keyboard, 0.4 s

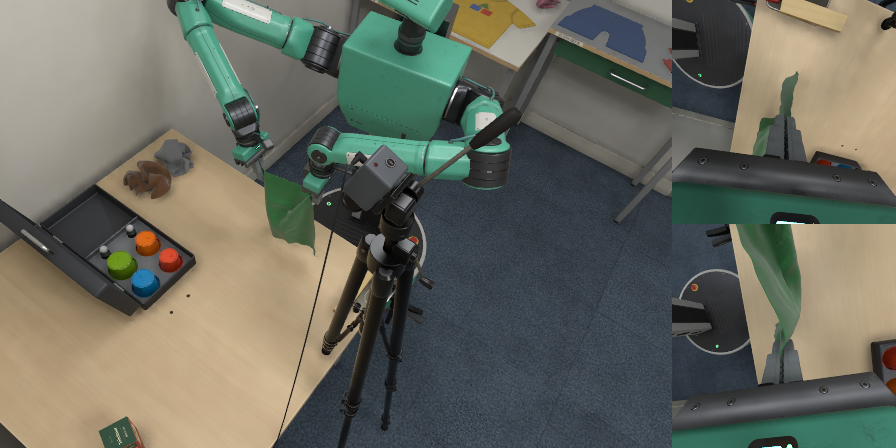R -95 1164 991, 27 94 -18, -56 0 -83, 2. L 66 1102 870, -2 100 2, -46 1 -89, 2. Base. Camera 1418, 9 81 58, 99 -11 0

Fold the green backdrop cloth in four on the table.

R> a6 r14 w17 i8 e1 j12 x2 L> d9 f18 w12 e5 j1 x2
